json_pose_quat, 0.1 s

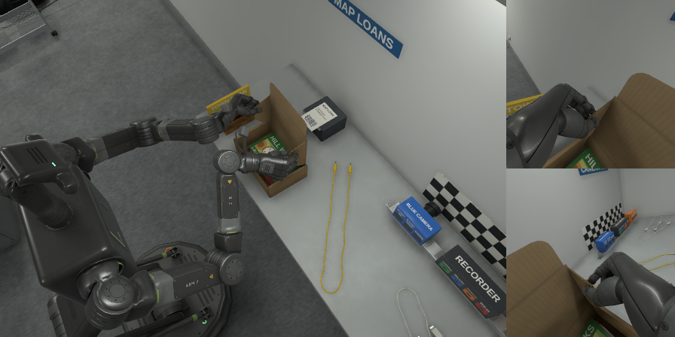R 646 -67 182, 79 24 -56, 35 -93 9, 0, tips 17 41 124, 16 54 126, 6 45 63, -10 43 56, -22 42 51. L 649 148 183, 78 -28 -56, -39 -92 -9, 0, tips 17 -41 124, 20 -55 125, 4 -52 125, -12 -46 120, -27 -50 109. Base. Camera 321 -563 1185, 17 46 -87, 85 -52 -10
{"right": {"position": [0.646, -0.067, 0.182], "rotation": [0.046, -0.865, -0.175, -0.469], "gripper": 0.000, "thumb": [0.017, 0.041, 0.124], "index": [0.016, 0.054, 0.126], "middle": [0.006, 0.045, 0.063], "ring": [-0.010, 0.043, 0.056], "little": [-0.022, 0.042, 0.051]}, "left": {"position": [0.649, 0.148, 0.183], "rotation": [0.057, 0.860, -0.196, 0.467], "gripper": 0.000, "thumb": [0.017, -0.041, 0.124], "index": [0.020, -0.055, 0.125], "middle": [0.004, -0.052, 0.125], "ring": [-0.012, -0.046, 0.120], "little": [-0.027, -0.050, 0.109]}, "base": [0.000, 0.000, 0.000]}

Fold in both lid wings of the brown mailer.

{"right": {"position": [0.625, -0.061, 0.167], "rotation": [0.038, -0.831, -0.191, -0.522], "thumb": [0.019, 0.073, 0.106], "index": [0.024, 0.017, 0.104], "little": [-0.021, 0.042, 0.051]}, "left": {"position": [0.628, 0.144, 0.169], "rotation": [0.054, 0.828, -0.204, 0.520], "thumb": [0.018, -0.072, 0.107], "index": [0.020, -0.033, 0.114], "middle": [0.005, -0.043, 0.121], "ring": [-0.012, -0.045, 0.119]}}
